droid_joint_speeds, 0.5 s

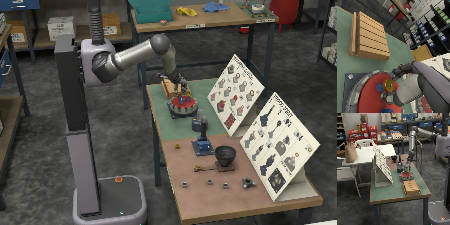R joints 120 13 36 113 40 21 -84, 458 45 95, 0 0 -100, 75 66 0, 35, tips 12 15 104, 20 63 105, 6 63 105, -8 34 55. Torso joints 798. Base. Camera 97 -1825 1123, 13 85 -52, 99 -17 -2

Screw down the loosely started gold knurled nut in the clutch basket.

[-0.19, -0.31, -0.21, -0.90, -0.74, -1.84, -0.78, 0.57, 0.000, 0.000, 0.000, 0.000, 0.000, 0.000, 0.000, 0.000, 0.000, 0.000, 0.000, 0.000, 0.000, 0.000, 0.000, 0.000]
